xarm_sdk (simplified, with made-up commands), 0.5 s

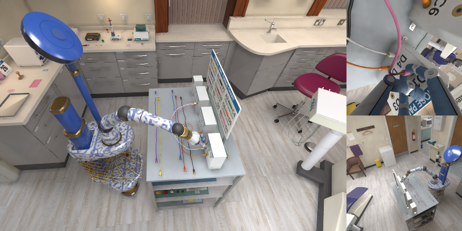R 747 -222 1004, 71 0 -71, 71 2 71, 20, tips 0 28 103, 11 5 146, -12 5 147. Base. Camera 489 -797 1968, 6 65 -75, 100 -7 2
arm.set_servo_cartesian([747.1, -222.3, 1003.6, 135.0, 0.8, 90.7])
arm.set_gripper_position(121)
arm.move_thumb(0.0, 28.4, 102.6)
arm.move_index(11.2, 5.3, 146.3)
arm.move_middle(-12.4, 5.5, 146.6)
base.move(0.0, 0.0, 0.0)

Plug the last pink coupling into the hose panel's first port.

arm.set_servo_cartesian([750.6, -222.1, 1003.4, 135.1, 0.7, 90.7])
arm.set_gripper_position(28)
arm.move_thumb(0.0, 28.4, 100.6)
arm.move_index(-1.1, 0.1, 139.6)
arm.move_middle(0.6, 0.4, 139.6)
base.move(0.1, 0.0, 0.0)
